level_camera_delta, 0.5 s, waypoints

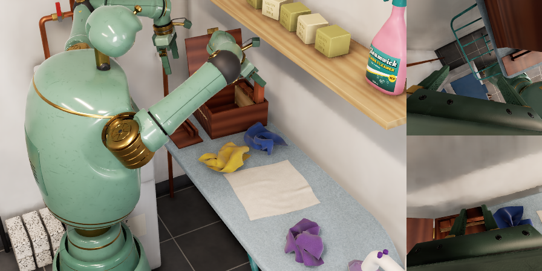R 176 968 1682, 62 75 25, 39 -1 -92, 34. L -121 984 1837, 17 98 -4, -18 0 -98, 110. Base. Camera 2016, -1 58 82, 100 1 0

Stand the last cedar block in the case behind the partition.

R500513499500500500483 B500500500
